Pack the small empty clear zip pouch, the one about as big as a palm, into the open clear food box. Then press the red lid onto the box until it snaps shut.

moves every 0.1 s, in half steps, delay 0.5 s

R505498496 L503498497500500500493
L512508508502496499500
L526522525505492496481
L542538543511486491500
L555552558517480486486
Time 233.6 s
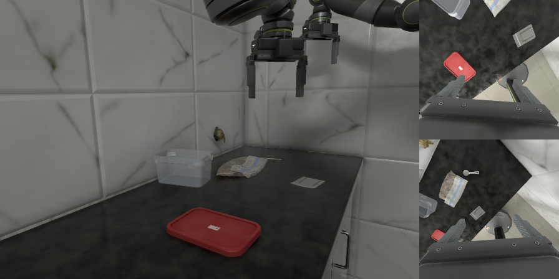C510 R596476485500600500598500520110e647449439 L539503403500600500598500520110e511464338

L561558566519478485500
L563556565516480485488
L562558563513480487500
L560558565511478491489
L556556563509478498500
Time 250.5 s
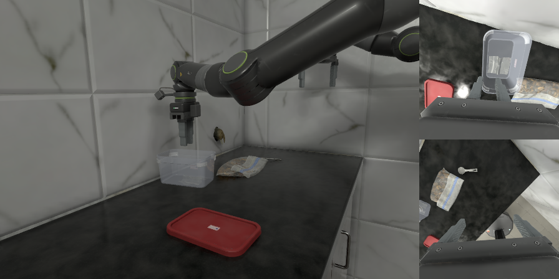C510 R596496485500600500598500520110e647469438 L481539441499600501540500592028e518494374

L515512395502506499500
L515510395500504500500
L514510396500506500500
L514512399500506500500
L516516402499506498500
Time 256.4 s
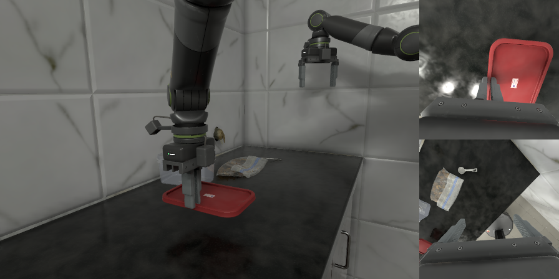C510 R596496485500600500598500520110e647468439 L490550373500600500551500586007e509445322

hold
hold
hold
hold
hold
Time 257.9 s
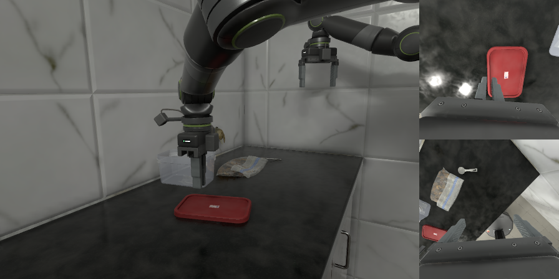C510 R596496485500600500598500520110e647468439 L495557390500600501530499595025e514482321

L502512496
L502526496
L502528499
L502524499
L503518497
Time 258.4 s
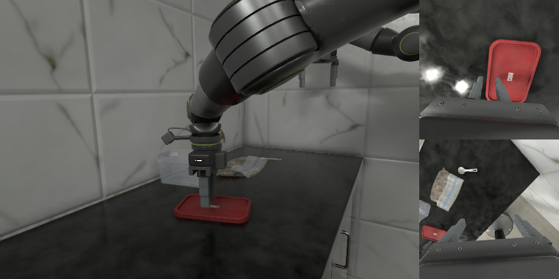C510 R596496485500600500598500520110e647468439 L497563389500600500525500597027e516487321

L502512499
L502506499
hold
hold
L502496499501498502494
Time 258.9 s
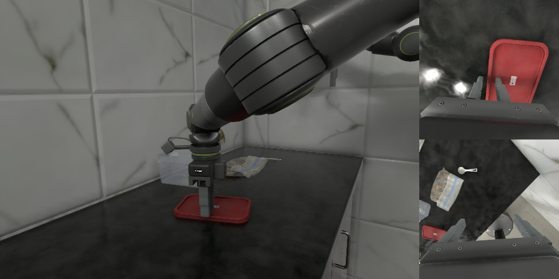C510 R596496485500600500598500520110e647468439 L497570389500600500525500597027e520494322

hold
L503498497
hold
hold
L502498499500500500494
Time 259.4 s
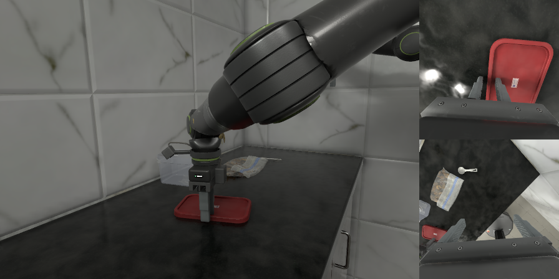C510 R596496485500600500598500520110e647468439 L497571389500600500524500597027e520495322

hold
L503496497500500500494
L503496497
L502498499498500501497
L502498499
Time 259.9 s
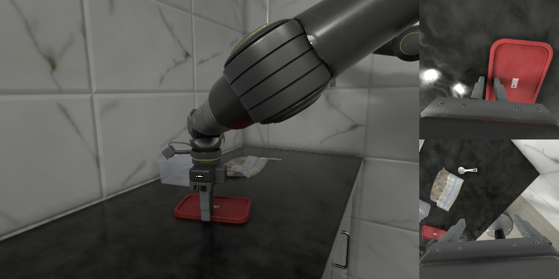C510 R596496485500600500598500520110e647468439 L497571389500600501524500597015e520495322

hold
hold
L502498499502500499497
hold
hold
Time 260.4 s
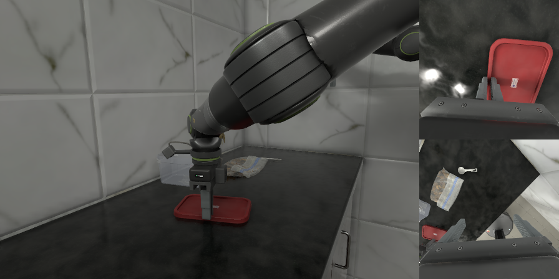C510 R596496485500600500598500520110e647468439 L497571389500600500524500597007e520495322

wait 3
L503500500
hold
hold
L499468506500502500500
L496434514500504500500
L492414522501504502500
L488410530500504500500
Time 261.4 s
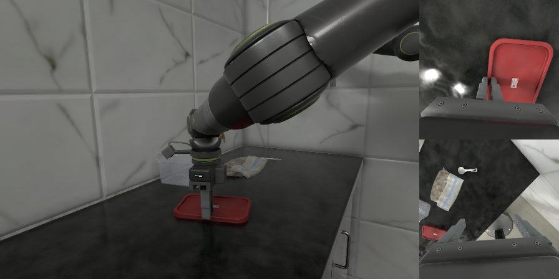C510 R596496485500600500598500520110e647468439 L497571389500600500524500597007e520495322

L481414541500506500500
L474422554
L470438568506504498500
L466456579510506497500
L463474584510506497500
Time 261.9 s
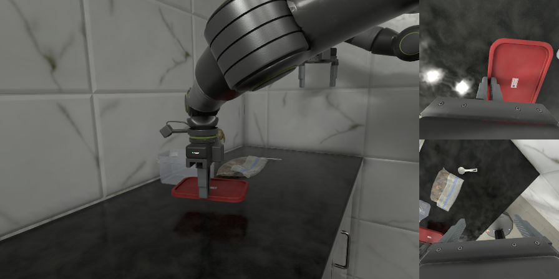C510 R596496485500600500598500520110e647468439 L495555394500600500527500596007e513482325

R505498496 L461486588512504496500
L460494591513504497500
L462500590513506497500
L466506582513504497500
L470514571512504498500
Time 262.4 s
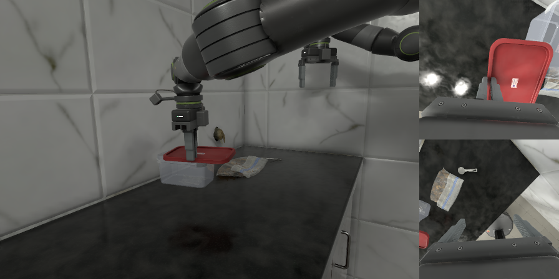C510 R596496485500600500598500520110e647468439 L485540414502600505532494595007e511484342

L479520550510504500500
L488522530
L495514509
L502502499501500502500
L502496496
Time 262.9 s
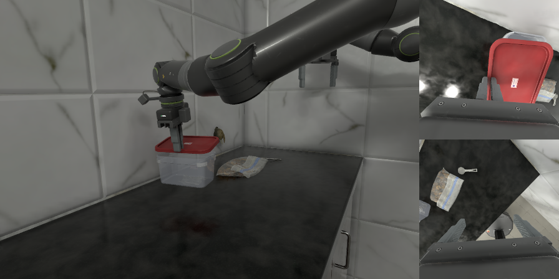C510 R596496485500600500598500520110e647469439 L474541437507598517535482592007e515490369

hold
L503498497
L504504499
L504510499
L506510501
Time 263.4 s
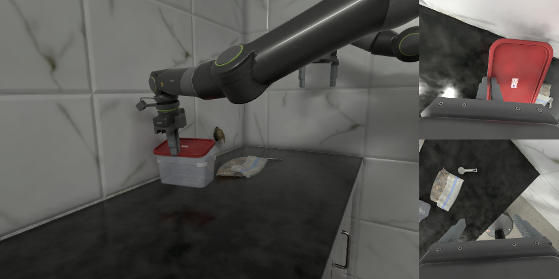C510 R596496485500600500598500520110e647469439 L472545442507598519536480591007e517490375

L506508501
L508502504
L508498507
L508496507497502503500
L507498505493500503500
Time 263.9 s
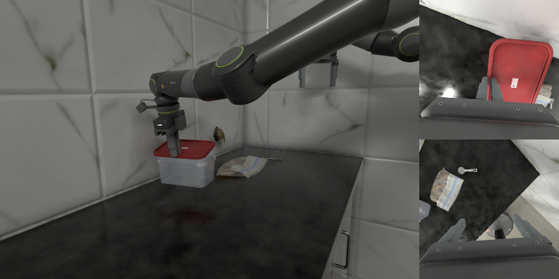C510 R596496485500600500598500520110e647469439 L472547442507598519536480591007e517491376

L507498502490500503500
L506498501487500506500
L505498496485500507500
L505498496485500507500
L505498496487500506500
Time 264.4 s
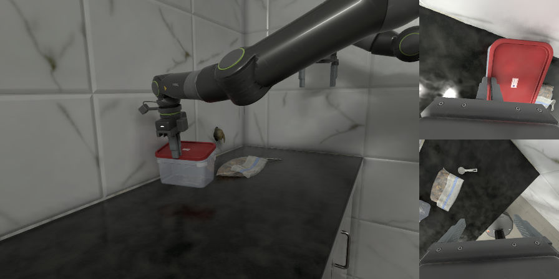C510 R596496485500600500598500520110e647469439 L473548444506599516536483592007e519491380

L505496496488500504515
hold
L505496496498500501500
hold
hold
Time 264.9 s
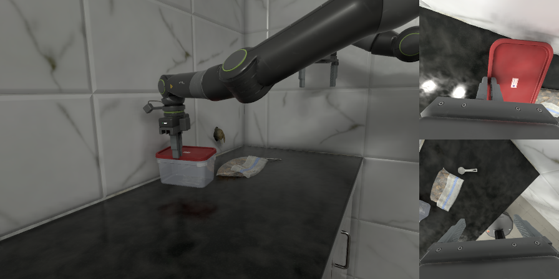C510 R596496485500600500598500520110e647469439 L473548445501600503537497593007e522490387

hold
hold
hold
hold
hold
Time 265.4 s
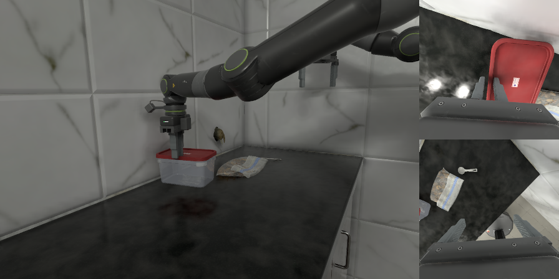C510 R596496485500600500598500520110e647469439 L473548445500600500537500593022e522490389

L506496495
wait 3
L506474501
L509456511501500502494
L513464536509500508500
L518484557514500514500
L520500566514500514500
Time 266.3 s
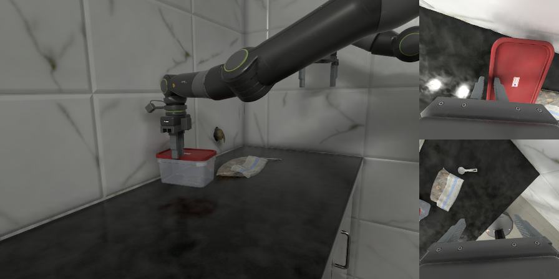C510 R596496485500600500598500520110e647469439 L473548445500600500537500593022e522490389

L519510562513500513494
L514522540509498508500
L507528515505498503497
L503524500504500502500
L503520495501500502497
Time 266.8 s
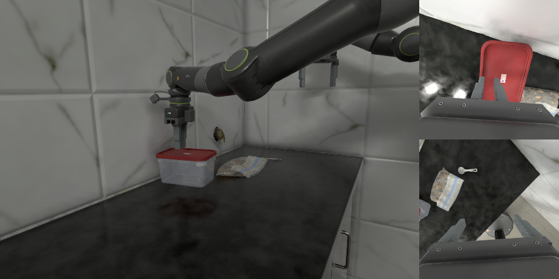C510 R596496485500600500598500520110e647469439 L476542454493600506537497593016e524490392

L505518496
L507528497
L506536495
L506542495
L506548495
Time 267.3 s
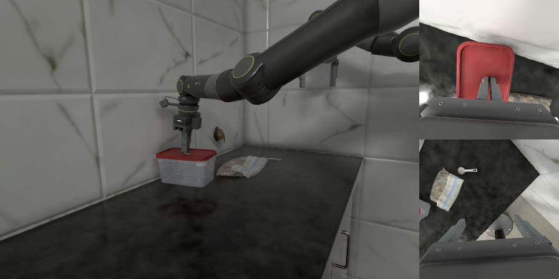C510 R596496485500600500598500520110e647469438 L477548462488598512537493593000e527492396

L505550496
hold
hold
hold
hold
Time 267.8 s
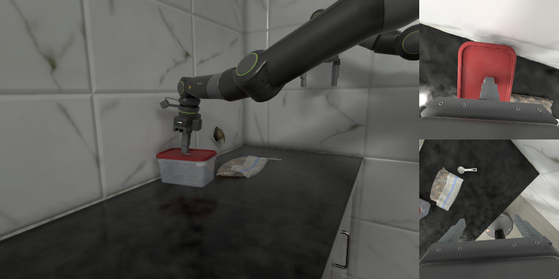C510 R597496484500600500598500520110e647468439 L477549462486598513537493593000e528491398

R494502502 L506528495
L506504495
L508468494
L511432491502500499527
L516406482
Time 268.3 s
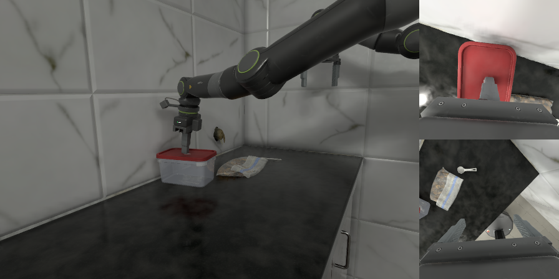C510 R597496484500600500598500520110e647467439 L477549462486598513537493593000e529490399

L523402474501498502540
R508496494 L526412471501498502540
L525424474500500500540
L521438478499500498540
R503500497 L517452483499498498540
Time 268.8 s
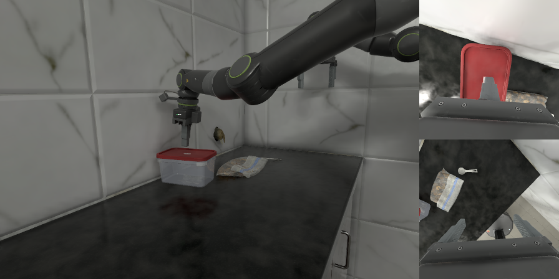C510 R596496485500600500598500520110e647469439 L478537462488599512537493593000e524491392

L512472490499500498540
L506490495500500500539
hold
hold
L503498497
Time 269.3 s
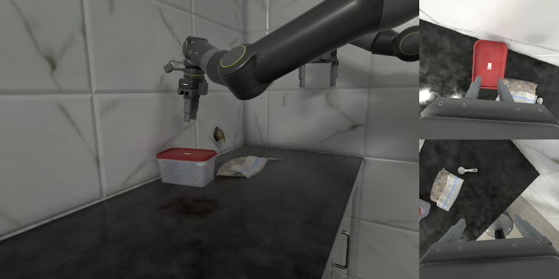C510 R596496485500600500598500520110e647468439 L484518455487598512536494593051e519488385

hold
hold
L502498499
hold
hold
hold
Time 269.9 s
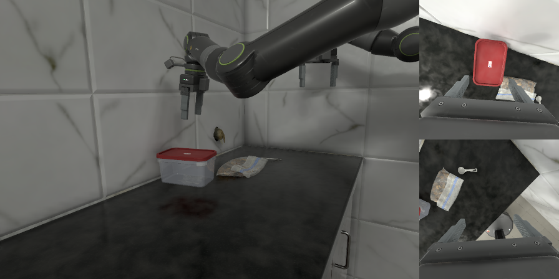C510 R596496485500600500598500520110e647469439 L484517455487599512536494593090e519488385

hold
hold
hold
hold
hold
hold
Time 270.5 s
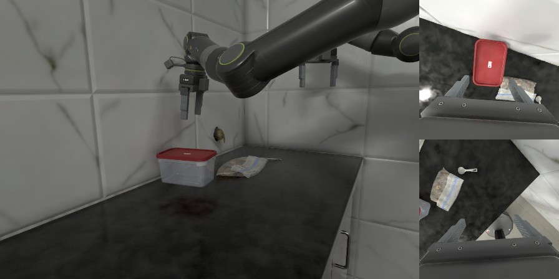C510 R596496485500600500598500520110e647469439 L484518455487598512536494593090e519488385

hold
hold
hold
hold
hold
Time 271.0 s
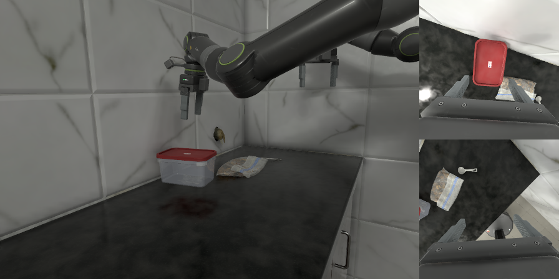C510 R596496485500600500598500520110e647469439 L484518455487598512536494593090e519488385

done
